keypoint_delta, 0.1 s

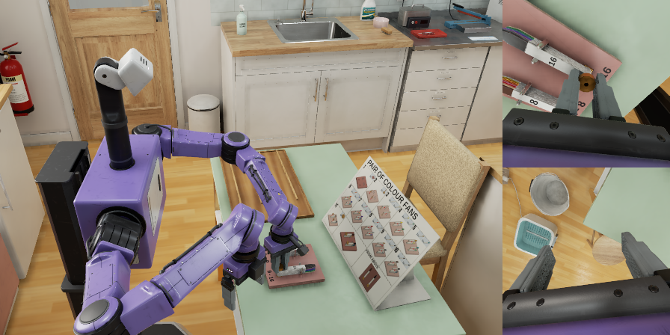R -8 858 739, 0 100 0, 66 0 75, 94. L 98 1053 1005, 0 100 0, -86 0 -51, 23. Base. Camera 1910, 1 56 83, 100 -1 0

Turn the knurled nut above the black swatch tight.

R500500500 L500500500486500495515500506 B500500500
